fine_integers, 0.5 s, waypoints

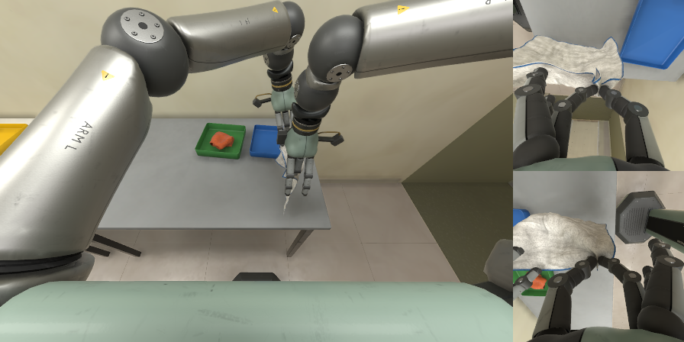R 436 -106 300, 0 1 -100, -100 -1 0, 0, tips 0 -11 146, 23 79 145, 0 6 148, -23 79 145. L 628 -109 298, -1 -23 -97, 100 -1 -1, 0, tips 0 9 145, 23 -80 145, 0 -8 147, -23 -78 145. Base. Head 0 53. Camera 130 -1 694, 60 0 -80, 0 -100 0
43556,-10595,30025,-22274,22040,125,0,0,-1122,14551,2303,7880,14483,0,574,14752,-2303,7880,14483,62786,-10945,29786,21094,20935,-2527,0,0,933,14494,2303,-7984,14466,0,-812,14704,-2303,-7772,14498,0,0,0,17,9266

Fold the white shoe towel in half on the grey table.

43570,-11504,30786,-22295,22077,109,15,0,-300,14235,2303,8000,14393,0,-629,14236,-2303,8000,14393,62864,-11830,30629,21038,20885,-2535,0,0,-292,13933,2303,-8000,14457,0,1313,13686,-2303,-7788,14493,-18,-25,-2,13,9267
